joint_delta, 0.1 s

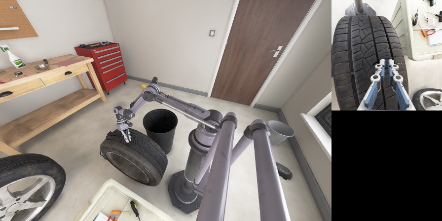R joints -1 76 138 18 111 10, 511 76 687, -35 28 -89, 15 96 24, 7. Camera 36 403 1396, 33 -69 -64, -90 -43 0

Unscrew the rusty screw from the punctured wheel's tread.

R493516496478504471493
